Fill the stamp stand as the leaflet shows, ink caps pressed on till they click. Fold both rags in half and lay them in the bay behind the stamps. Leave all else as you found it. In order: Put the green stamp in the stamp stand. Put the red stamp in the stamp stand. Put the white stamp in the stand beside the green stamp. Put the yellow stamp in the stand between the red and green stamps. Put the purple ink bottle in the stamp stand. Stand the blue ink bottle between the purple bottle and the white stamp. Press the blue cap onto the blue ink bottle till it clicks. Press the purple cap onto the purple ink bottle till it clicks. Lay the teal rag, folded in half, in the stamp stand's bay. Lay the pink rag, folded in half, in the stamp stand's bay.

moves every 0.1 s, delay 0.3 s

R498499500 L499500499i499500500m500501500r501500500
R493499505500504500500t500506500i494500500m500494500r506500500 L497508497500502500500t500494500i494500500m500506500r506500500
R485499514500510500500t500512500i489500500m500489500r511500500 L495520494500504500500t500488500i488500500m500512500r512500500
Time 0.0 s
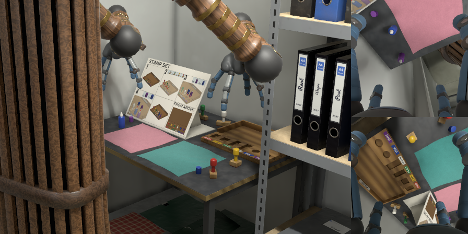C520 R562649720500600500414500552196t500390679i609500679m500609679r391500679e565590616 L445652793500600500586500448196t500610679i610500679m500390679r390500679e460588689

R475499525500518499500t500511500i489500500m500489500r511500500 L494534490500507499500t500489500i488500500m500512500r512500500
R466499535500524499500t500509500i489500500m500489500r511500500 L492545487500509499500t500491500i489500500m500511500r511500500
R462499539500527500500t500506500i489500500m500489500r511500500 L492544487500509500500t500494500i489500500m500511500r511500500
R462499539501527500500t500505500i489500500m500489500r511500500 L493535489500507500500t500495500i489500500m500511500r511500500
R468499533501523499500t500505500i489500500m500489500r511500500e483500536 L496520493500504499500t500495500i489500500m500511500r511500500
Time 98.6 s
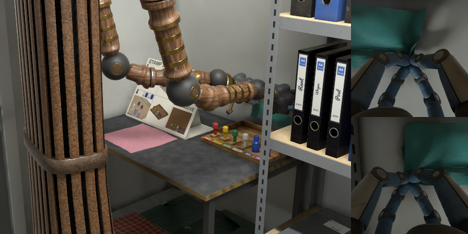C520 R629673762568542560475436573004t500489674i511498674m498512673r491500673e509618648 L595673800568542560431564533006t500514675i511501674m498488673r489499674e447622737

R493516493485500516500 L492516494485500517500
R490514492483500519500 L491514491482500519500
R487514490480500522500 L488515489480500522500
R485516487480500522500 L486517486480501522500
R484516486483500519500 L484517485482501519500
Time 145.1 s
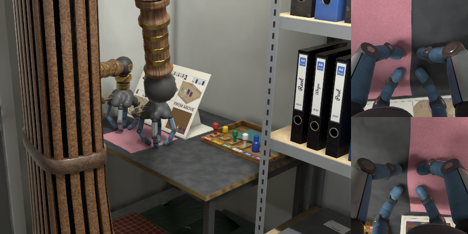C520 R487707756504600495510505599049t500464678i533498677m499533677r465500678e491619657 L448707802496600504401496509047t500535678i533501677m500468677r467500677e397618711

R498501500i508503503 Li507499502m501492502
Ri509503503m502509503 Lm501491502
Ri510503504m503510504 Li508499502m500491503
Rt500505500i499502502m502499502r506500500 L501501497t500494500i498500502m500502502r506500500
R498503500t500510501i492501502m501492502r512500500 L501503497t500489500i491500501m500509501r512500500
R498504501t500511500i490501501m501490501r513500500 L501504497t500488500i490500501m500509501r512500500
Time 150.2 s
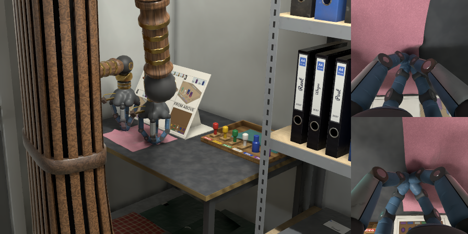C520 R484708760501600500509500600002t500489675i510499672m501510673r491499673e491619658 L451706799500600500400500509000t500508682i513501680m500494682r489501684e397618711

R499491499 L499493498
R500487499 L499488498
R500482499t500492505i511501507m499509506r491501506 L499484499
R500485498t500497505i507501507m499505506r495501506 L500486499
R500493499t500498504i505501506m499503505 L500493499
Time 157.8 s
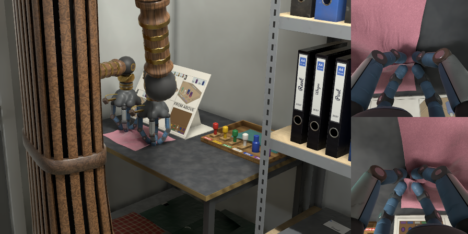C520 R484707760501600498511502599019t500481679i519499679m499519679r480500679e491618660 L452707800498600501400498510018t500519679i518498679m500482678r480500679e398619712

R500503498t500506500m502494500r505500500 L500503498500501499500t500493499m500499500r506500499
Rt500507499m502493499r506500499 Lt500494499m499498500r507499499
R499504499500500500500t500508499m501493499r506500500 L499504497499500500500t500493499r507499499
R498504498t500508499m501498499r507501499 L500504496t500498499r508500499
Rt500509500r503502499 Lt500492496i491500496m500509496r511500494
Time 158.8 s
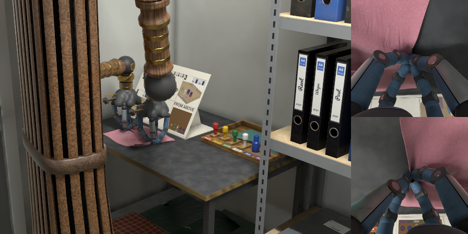C520 R484707761501600499511501599001t500494682i517501679m500514681r487501681e491618659 L452707800500600501400500510001t500510679i515500677m498490676r487499680e398619713

R499502498t500527482 L500502496
R499501498 L500500496
R499499498 L500498497
R499494498 L500494497
R499488498 L500488498
R500481498 L499482498t500478485
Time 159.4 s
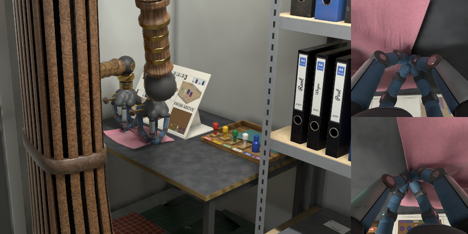C520 R483707761501600499511501599000t500492681i516499678m501511680r488498681e491618659 L452707800500600500401500510000t500509679i514500677m498491676r487498680e398619712

R500477498 L499477499
R500476499 L500475499
R500479499 L500478499
R500488499 L499488499
hold
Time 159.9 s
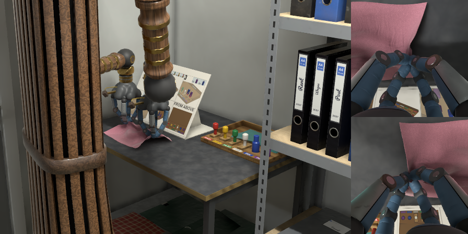C520 R483698760501600500511500599000t500492681i516499678m501511680r488498681e491619657 L452698800500600500401500510000t500508679i512502676m499491676r488498680e397619712

hold
R499500499
hold
hold
hold
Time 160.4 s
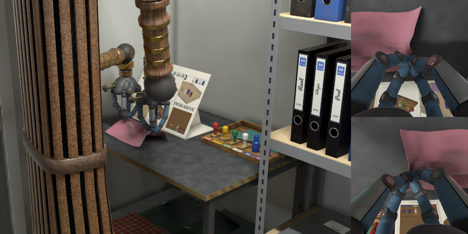C520 R483693761501600499511501599000t500492681i516499678m501511680r488498681e491619657 L452693800500600500401500510000t500508679i511500676m499491676r488498680e397618711

hold
hold
hold
R504492496501499499500 L504492495501499499500
R509483492502499498500 L509482492502499498500
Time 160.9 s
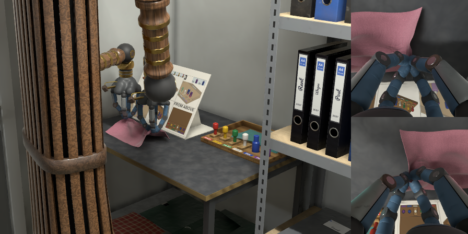C520 R483694761501600499511501599000t500492681i516499678m501511680r488498681e491619657 L452693800500600500401500510000t500508679i511500676m499491676r488498680e397618711

R515474489503499497500 L514474488503499497500
R520469487504499496500 L518469484504499496500
R524467485504499496500 L522467483504499496500
R526468484503498496500 L524467482503499495500
R528469484503499495500 L527468482503499495500
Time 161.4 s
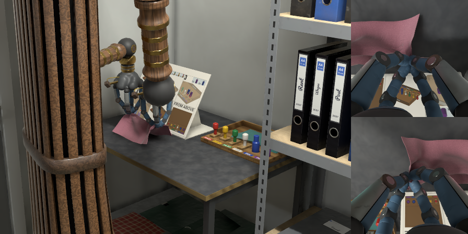C520 R490683757505600504509495599000t500492681i516499678m501511680r488498681e489621650 L459683795504600505400504509000t500508679i511500676m499491676r488498680e394617708

R531470483503499495500 L529470481504499496500
R534472481503499495500 L533472479504499496500
R537474479503499495500 L536474477503499495500e506502500
R541478477503499496500 L540478476503500495500
R545481476503500496500 L543482476503500496500
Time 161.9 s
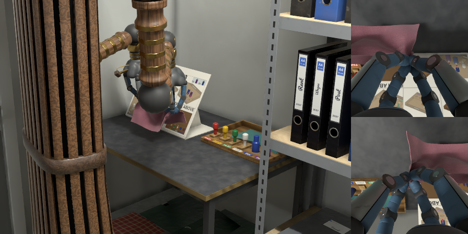C520 R507666748512599512506488599000t500492681i516499678m501511680r488498681e486623639 L475666785512599512401511507000t500508679i511500676m499491676r488498680e392616706

R547485476503500496500 L547485476503500496500
R549490476503500496500 L549488476503500496500
R552491479503501495500 L551491478503500496500
R553492483503501495500 L553492483503500496500
R554493488504500495500 L554493487504501495500
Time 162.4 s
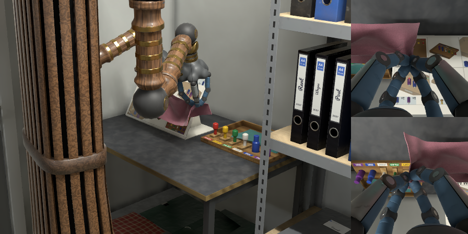C520 R532656735519597518504481598000t500492681i516499678m501511680r488498681e483624631 L500656772519596518402518507000t500508679i511500676m499491676r488498680e399619711

R555494492505500494500 L555493492505501494500
R555495498505500493500 L555495498505500493500
R554497503506500493500 L555496503505500492500
R554498508507500492500 L554498509506500492500
R554499513508501491500 L553499514507500491500
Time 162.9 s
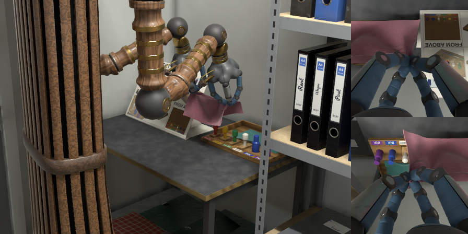C520 R564653729528593526502473596000t500492681i516499678m501512680r488498681e487624632 L531652766528592526404526509000t500508679i511500676m499491676r488498680e417623723

R552500518509501490500 L552500517508501490500
R550501520510500489500 L550501521510501489500
R547502524511500487500 L547502525511500487500
R545503528513500486500 L545504529512500485500
R543504533515500484500 L543505533514501484500
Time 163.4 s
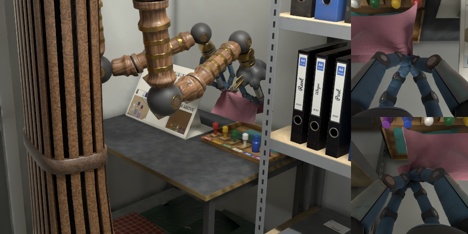C520 R595653737542582538496459591000t500492681i516499678m501512680r488499681e495623637 L562652774542582539409540514000t500509679i511500676m499491675r488498680e434624731

R540507535516500483500 L540507536515501483500i476500483
R537512536515500483500 L537512536515500483500
R532517533514500484500 L533518533514500484500r533502476
R521523525511500489500 L522524524510501488500
R510530514507500494500 L511530513506501493500
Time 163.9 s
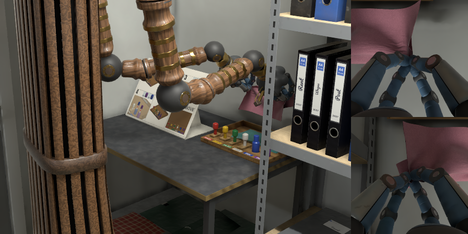C520 R621656755562555555482441579000t500492681i515499678m501512680r488499681e503621643 L588655792562555556424559527000t500509679i510500675m500491675r488498679e442623736

R501534506 L502535506
R497536501500499500500 L497538501499501500500
R495534498497500503500 L495535498496500504500
R495530497494500507500 L495529498494500507500
R494522496489500512500 L494522497490500511500
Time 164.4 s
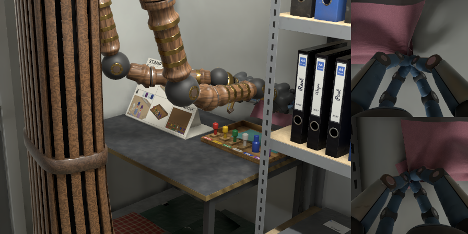C520 R628672762568542560475436573000t500492681i515499678m501512680r488499681e508619648 L596672799568542560431564533000t500509679i510500675m500491675r488498679e447622738

R493515495486500515500 L492516495486500515500
R490512492483500518500 L490512492483500519500
R488512490480500522500 L488512490480500522500
R486513488480499522500 L487514486479500522500
R485515486483499518500 L486516484482500518500
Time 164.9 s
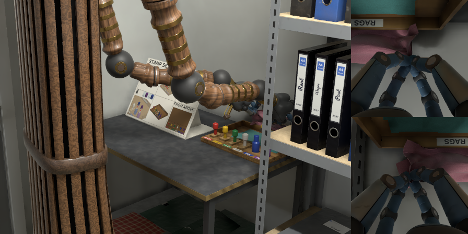C520 R625685760557564551487446583000t500492681i515499678m501512680r488499681e512617651 L593684797557564552419554523000t500509679i510500675m500491675r488498680e450621740

R483517483487500514500 L484517484487500514500
R482517482490500511500 L482517483490500511500
R482516481491500510500 L481516482491500510500
R483513481492500509500 L481514482492500509500
R484512481492500509500 L481512484492500508500
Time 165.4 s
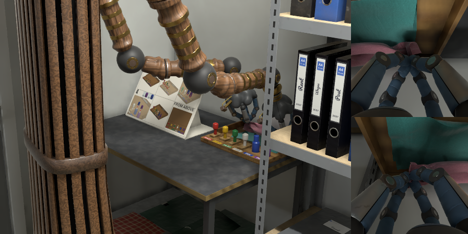C520 R615696750529592526501472596000t500492681i515499678m501512680r488498681e522611659 L583695787529592526404528509000t500509679i510500675m500491675r488498680e461617746

R485511482492500508500 L482511485492500508500
R489507487494500506500 L487507490494500507500
R494503493 L494502495
hold
hold
